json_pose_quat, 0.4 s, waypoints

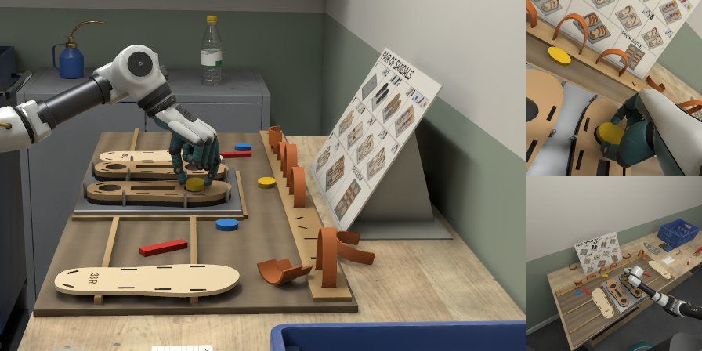R 521 -438 66, 0 0 -100, 72 -69 0, 17, tips 15 25 125, 15 70 125, 7 45 65, -10 42 57, -22 41 52. Base. Camera -239 -1745 525, 55 79 -29, 83 -56 3
{"arm": {"position": [0.521, -0.438, 0.066], "rotation": [0.001, 0.919, 0.394, -0.001], "gripper": 0.017, "thumb": [0.015, 0.025, 0.125], "index": [0.015, 0.070, 0.125], "middle": [0.007, 0.045, 0.065], "ring": [-0.010, 0.042, 0.057], "little": [-0.022, 0.041, 0.052]}, "base": [0.000, 0.000, 0.000]}

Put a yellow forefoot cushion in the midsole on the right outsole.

{"arm": {"position": [0.520, -0.438, 0.062], "rotation": [0.000, 0.918, 0.396, -0.001], "gripper": 0.024, "thumb": [0.015, 0.020, 0.125], "index": [0.015, 0.075, 0.125]}}
